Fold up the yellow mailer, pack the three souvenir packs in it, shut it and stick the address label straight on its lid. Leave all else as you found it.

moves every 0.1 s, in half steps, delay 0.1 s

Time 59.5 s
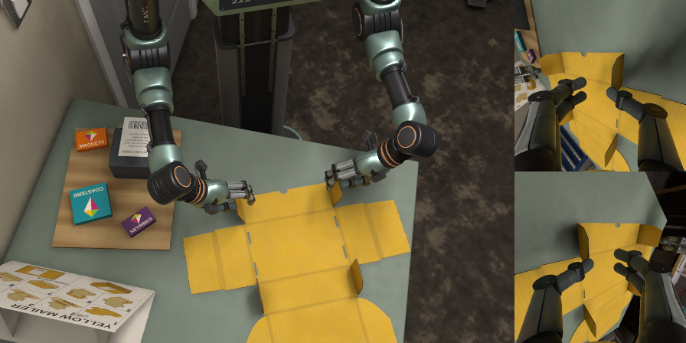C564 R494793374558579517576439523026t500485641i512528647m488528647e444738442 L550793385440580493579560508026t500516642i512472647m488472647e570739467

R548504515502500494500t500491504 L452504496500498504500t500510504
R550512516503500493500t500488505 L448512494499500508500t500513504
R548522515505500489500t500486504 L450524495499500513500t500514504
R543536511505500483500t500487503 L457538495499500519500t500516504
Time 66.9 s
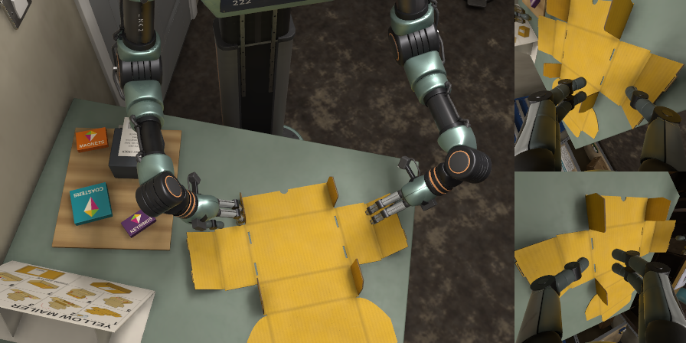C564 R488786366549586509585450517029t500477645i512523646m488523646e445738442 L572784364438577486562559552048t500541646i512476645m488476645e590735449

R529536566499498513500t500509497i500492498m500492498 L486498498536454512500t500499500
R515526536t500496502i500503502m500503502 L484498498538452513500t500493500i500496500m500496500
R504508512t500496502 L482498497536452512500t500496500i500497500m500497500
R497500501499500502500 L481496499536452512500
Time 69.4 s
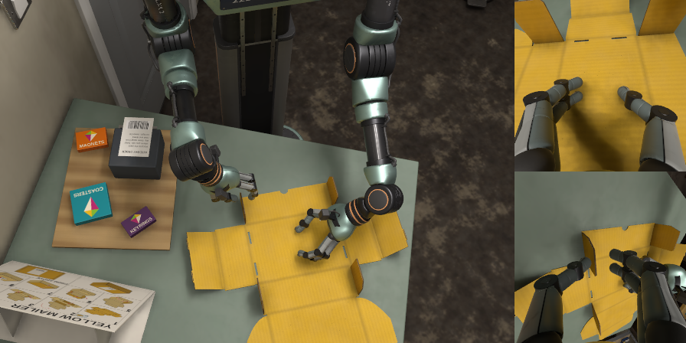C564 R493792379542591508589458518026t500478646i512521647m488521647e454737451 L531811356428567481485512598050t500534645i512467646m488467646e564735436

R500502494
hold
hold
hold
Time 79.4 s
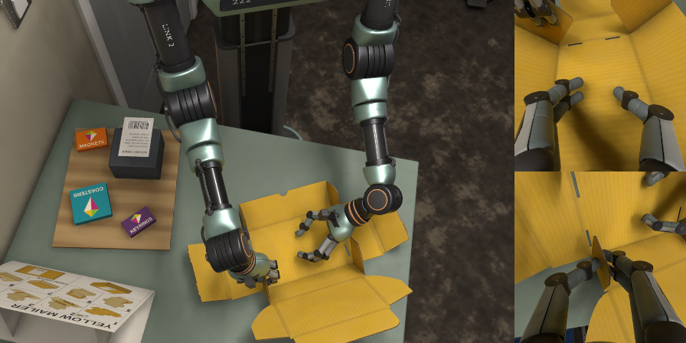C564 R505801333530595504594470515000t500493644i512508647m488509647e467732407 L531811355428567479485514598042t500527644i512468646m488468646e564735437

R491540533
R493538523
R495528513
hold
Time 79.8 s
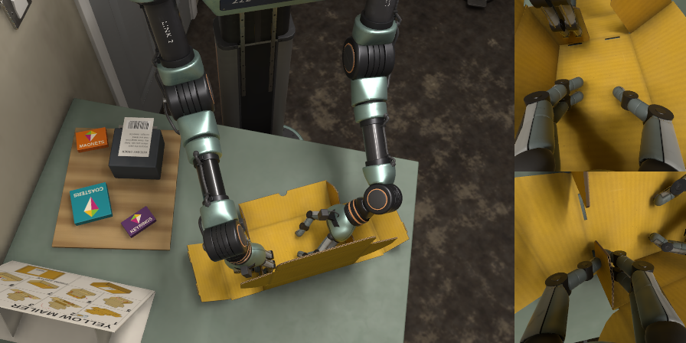C564 R504807338530595504594469515000t500494643i512508647m488509646e466733410 L531811355428567479485514598042t500527644i512468646m488467646e564735437

Rt500504499i500490495m500490496
hold
L504512510503498497500
L511490509505492498500t500507501i500499500m500499500
L519464508504486500500t500509502i500497500m500498500
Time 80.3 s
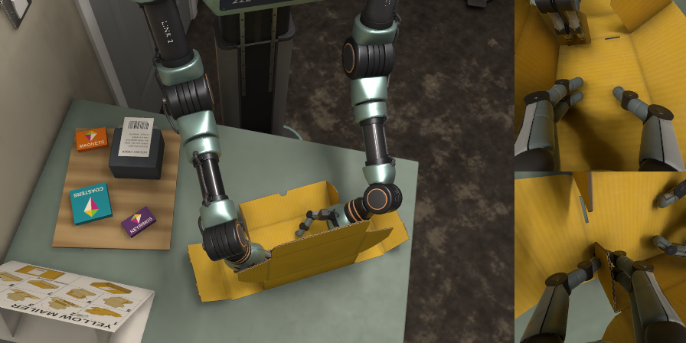C564 R504807338530595505594469515000t500494643i512508647m488509646e466733410 L531811355429567479484514598043t500528644i512468646m488467647e564736439

L523440507500486504500t500509501i500494500m500495500
L526436515497492507500i500495500m500496500
L530438521495498513500t500508500i500492500m500493500
L534440527495502517500t500504500i500496500m500496500
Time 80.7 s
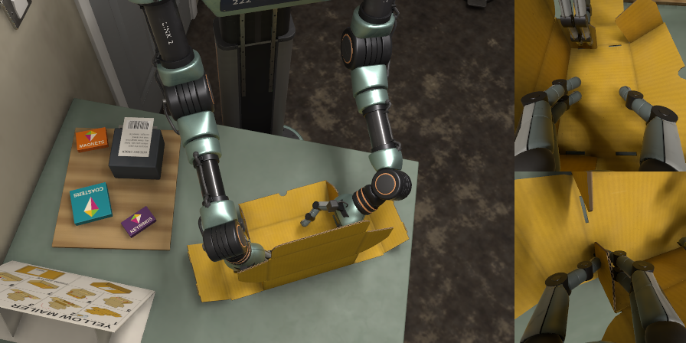C564 R504807338530595505594469515000t500494643i512508647m488509646e466733410 L536799358429565473475513596058t500538646i512463646m488463646e566738449

L538444535495502522500t500508500i500491500m500491500
Rt500503500i500490495 L537450537496502526500t500504500i500496500m500495500
L534466538497502533500t500509500i500491500m500490500
L532482539502500538500t500504500i500496500m500496500
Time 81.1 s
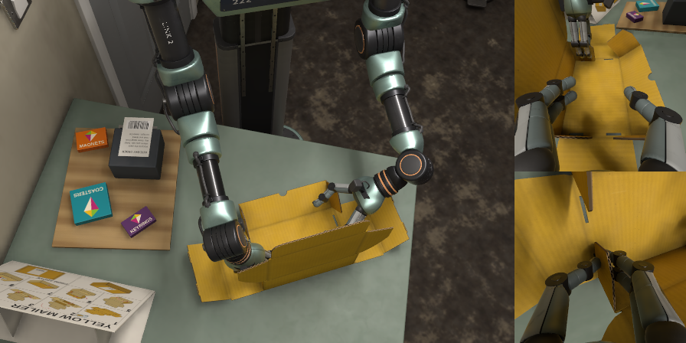C564 R504807338530595505594469515000t500493644i512508647m488509646e466733410 L544788365419551472474512596072t500545646i512456646m488456647e577738457

L530494538504498538500t500510500i500490500m500490500
L525504534503500536500t500504500i500496500m500496500
L518524525494500526500t500509500i500491500m500492500
L510536513488500514500
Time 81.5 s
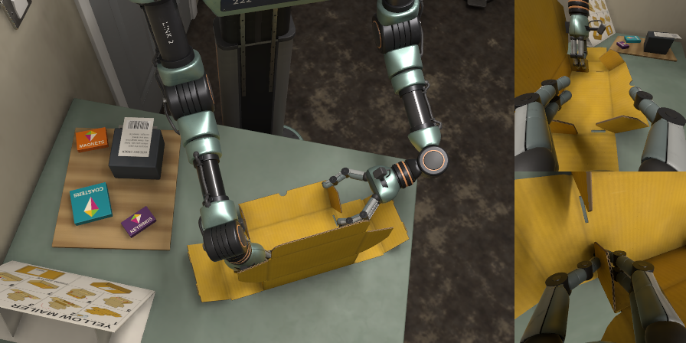C564 R504807338530595505594469515000t500493644i512508646m488508646e466733410 L550787372408528472472504596088t500553646i512448647m488448647e584737457

L502526505491500505500m500495500
hold
hold
hold
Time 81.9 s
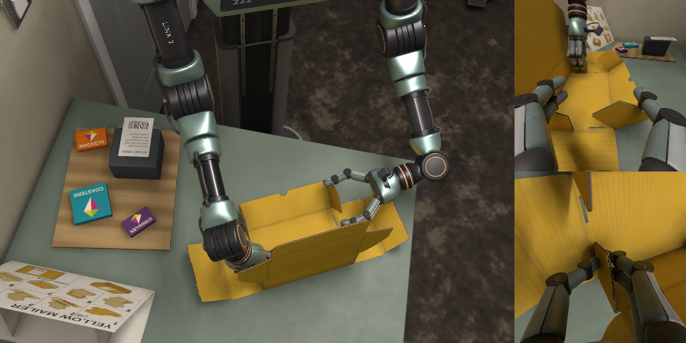C564 R504807338530595505594469515000t500493644i512508646m488508646e466733410 L551791373407523470471508596099t500558646i512443647m488443647e584737455

L499500502
hold
L500502500
hold
L498500499
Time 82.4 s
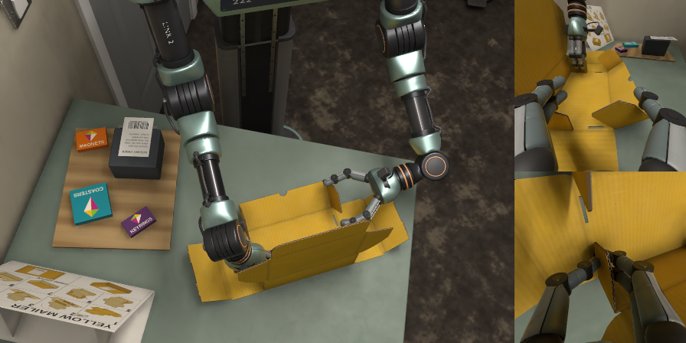C564 R504807338530595505594469515000t500493644i512508646m488508646e466733410 L551792373407523471471507596099t500559646i512443647m488443647e584737455

hold
hold
L500500500t500498500i500501500
L500500494t500496500i500502500m500501500
Ri500489495 L503502486498500499500t500491501i500506501m500505501
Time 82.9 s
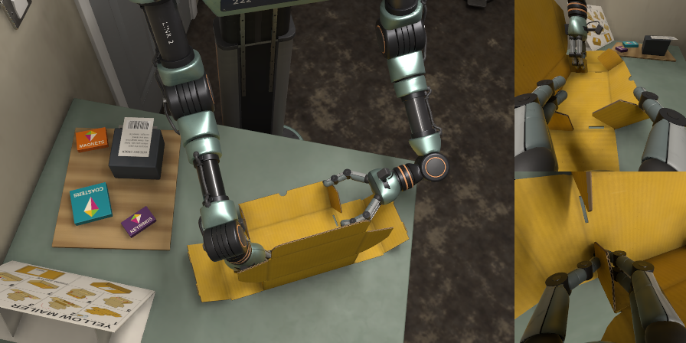C564 R504807338530595505594469515000t500493644i512508646m488508646e466733410 L551792373407523471471507596097t500557646i512443647m488443647e584737454

L503502482t500496500i500505500m500504500
L504502480496500498500i500505500m500504500
L504502484t500500499i500504499m500503499
L503502486t500499500i500504500m500504500
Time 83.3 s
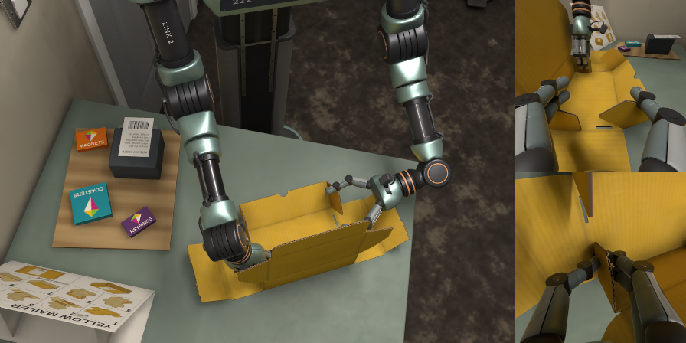C564 R504807338530595505594469515000t500493644i512508646m488508646e466733410 L552792369407523470472509595089t500554646i512449647m488448647e585737450

L503504488496500498500t500497500i500504500m500504500
L503506486t500496500i500506500m500505500
L503508486497500497500t500495500
L505512487495500496500t500492500i500505500m500505500
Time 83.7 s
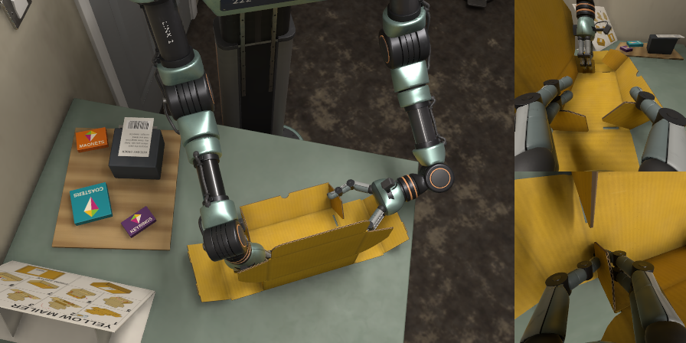C564 R504807338530595505594469515000t500493644i512508646m488508646e466733410 L553792365407523470472510595080t500551645i512455646m488453647e585736446

L505516487t500496500i500504500m500505500
L505520487494500498500t500494500i500505500m500505500
L504520491t500499500m500505500
L501520498t500496500i500505500m500505500
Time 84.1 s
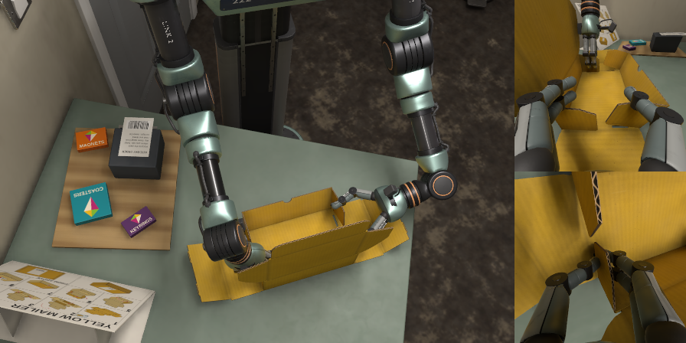C564 R504807338530595505594469515000t500493644i512508646m488508646e466733410 L554793361407522470472511595065t500541645i512460646m488458647e586734440

L498520506t500496500i500504500m500505500
L497520507t500495500i500505500m500505500
L497516507t500498501i500505500m500505500
L496514509t500499501i500505500m500505500
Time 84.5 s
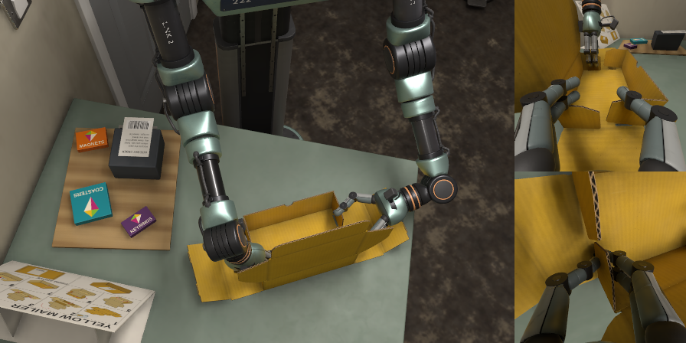C564 R504807338530595505594469515000t500493644i512508646m488508646e466733410 L554795361407522470472512595050t500531644i512465646m488463647e586734438

L495514511t500501501i500505500m500505500
Lt500501501i500501500m500502500
L497512512499500497500t500495499i500507499m500508499
Ri500488494 L498512510t500491498i500511498m500512498
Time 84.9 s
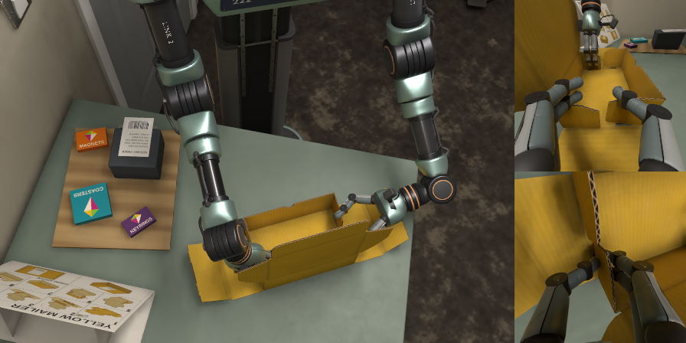C564 R504807338530595505594469515000t500493644i512508646m488508646e466733410 L554796361407523470472512595040t500525644i512469646m488467647e586734438

Lt500496499i500508499m500509499
Lt500502501i500503500
Ri500489494 Lt500506502i500498501m500504500
Rt500502499i500495497m500495498 Lt500508502i500497501m500503500
R497504503t500499500i500501500m500501500 Lt500508502i500496501m500502500
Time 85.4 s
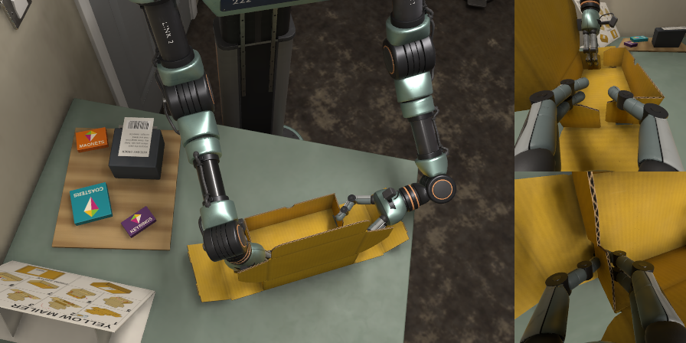C564 R504807338530595505594469515000t500493644i512508646m488508646e466733410 L554796361408523469472514595031t500520643i512475646m488470646e586734438

R497502503t500498500i500502500m500502500 Lt500508502
R496498505t500499500i500499500m500500499 Lt500508502m500501500
R498474504t500498500i500501500m500501500 L497510512i500498500
R499436502t500499500 Lt500508501
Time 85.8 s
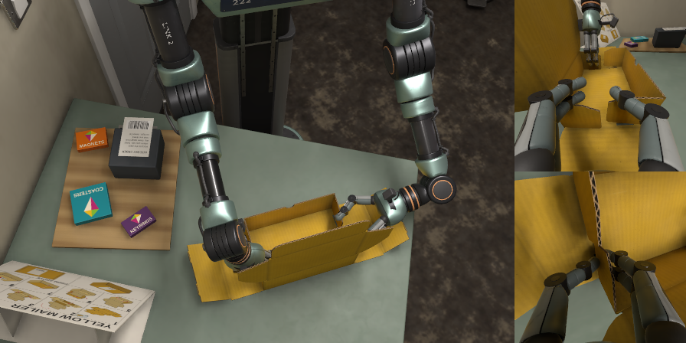C564 R503807339530595505594470515002t500491644i512509646m488510646e466734411 L554796361408523469472513595035t500523644i512472647m488470647e586734438

R487418501500502494500t500489500i500510500m500510500
R465422501502504486500t500491501i500508500m500507500
R435452502504504474500t500491501i500508500m500508500
R408480499505504461500 Lm500501500
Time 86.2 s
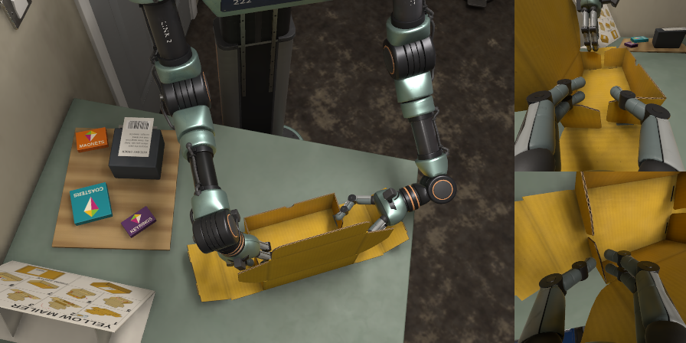C564 R499791339537593505592463513017t500482645i512516646m488517646e457736414 L554796361408523469472513595036t500523644i512471647m488470647e586734438

R389500498505506455500t500498500m500501500 Li500499500
R380508499506508453500
R389514496504508458500t500502500i500499500
R402524491503506471500t500507498i500495498m500495498 Lm500501500
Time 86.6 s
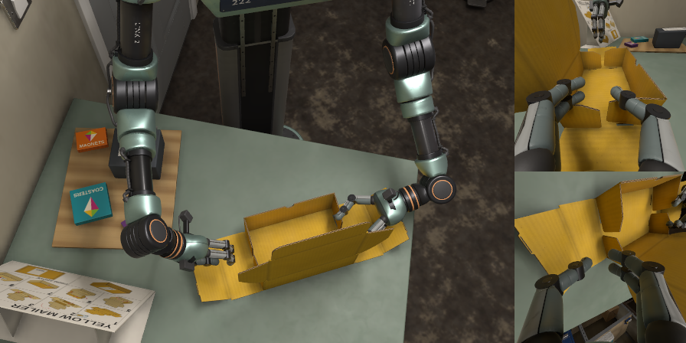C564 R476791338564576506576435507022t500480645i512519647m488519647e429732412 L554796361408523469472513595037t500524644i512470647m488469647e586734438

R419532487500504483500t500502500i500499500m500499500
R433540484500502494500t500508497i500493498m500493498
R451536487t500499501i500500501m500500501
R474518494t500504499i500497499m500497499
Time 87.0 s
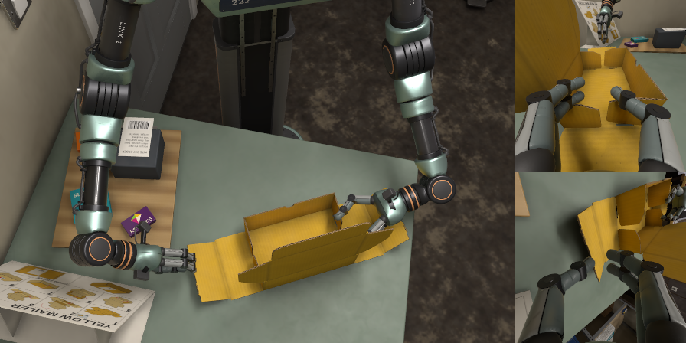C564 R459799335573568505568427504012t500486644i512515645m488515645e424727403 L554796361408523469472513595037t500524644i512470647m488469647e586734438

Rt500511496i500492497m500492497
Rt500501500i500499500m500499500
Rt500495502i500503502m500502502
hold
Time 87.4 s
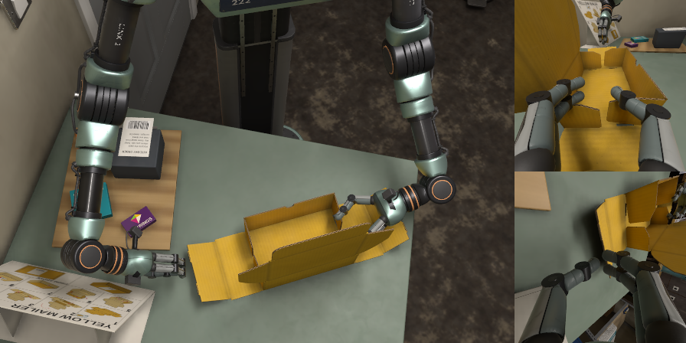C564 R457800334573568505568427504003t500491643i512511644m488511644e424726403 L554796361408523469472513595037t500524644i512470647m488469647e586734438

hold
R505498504i500501500
R504498506m500501500
hold
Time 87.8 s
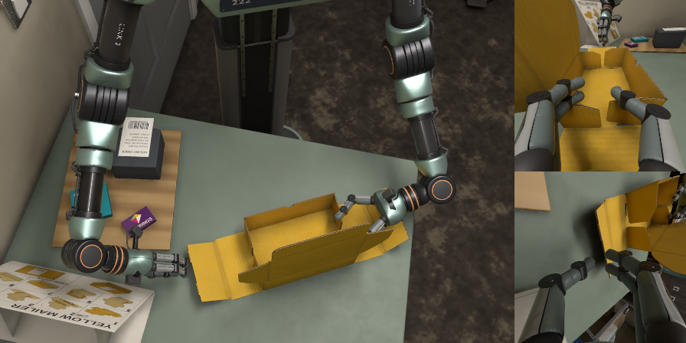C564 R457800335573569505568427504014t500484645i512515647m488515647e424727404 L554796361408523469472513595037t500524644i512470647m488469647e586734438

hold
R502522501
R506546502
R517544505500498500500
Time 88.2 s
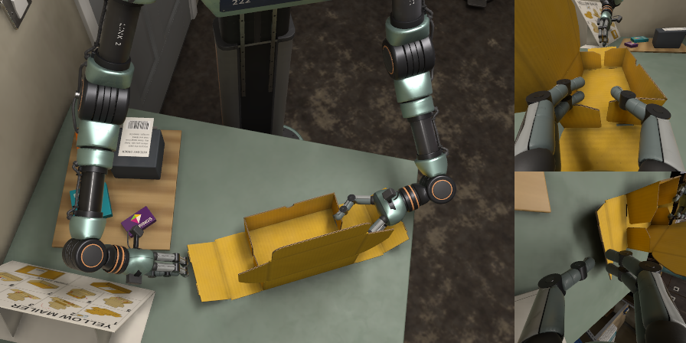C564 R457804335573568505568427504015t500484645i512515646m488515647e427726400 L554795361408523469472513595037t500524644i512470647m488469647e586734438

R529532508500496500500
R544516509500492500500
R556502512499490502500
R562496512499486502500i500502501
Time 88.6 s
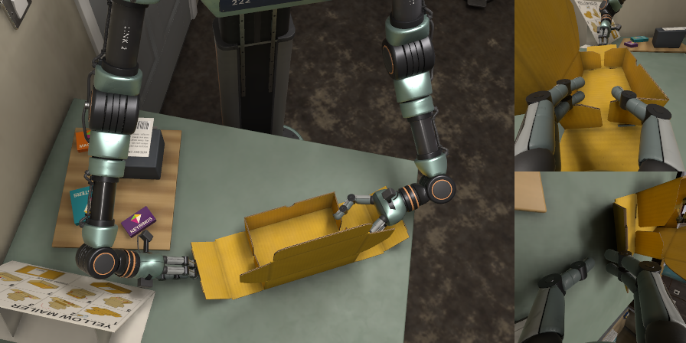C564 R464810336573568509567427507014t500484645i512514646m488516647e433726398 L554796361408523469472514595039t500526644i512470647m488469647e586734438

R559488509499484502500t500495500i500506501m500504500
R546472504500486500500i500507501
R535460503500486500500i500508501m500504500
R535456503500486500500t500495500i500511500m500506500
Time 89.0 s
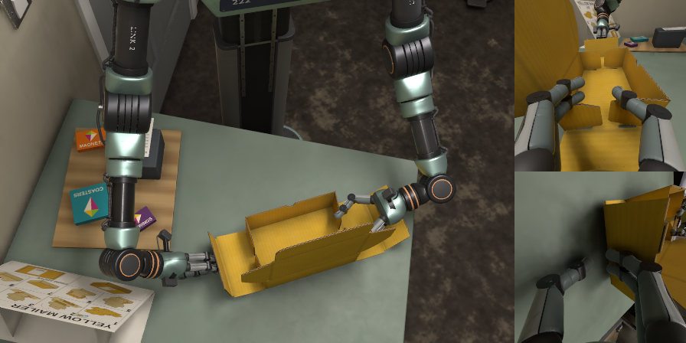C564 R475806338571568516567427515021t500480645i512518647m488518647e437728399 L554796361408523469472514595039t500526644i512470647m488469647e586734438

R543456506500488500500i500510500
R547466511t500494500i500514500m500507500
R554474515500498500500i500512501
R558484517499498502500t500493500i500515501m500510500
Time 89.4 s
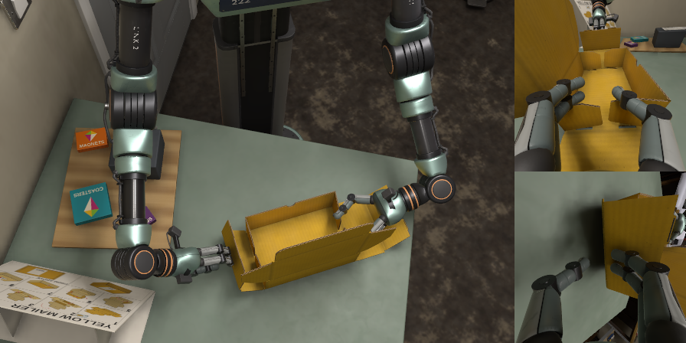C564 R484798339570569521566427520034t500474645i512526646m488524647e441731403 L554796361408523469472514595039t500526644i512470647m488469647e586734438

R558492517500500504500t500495500
R558498517498500510500t500493500i500512500m500508500
R557504519496500516500t500495500m500507499
R553512517493500523500t500496500i500501500m500505500
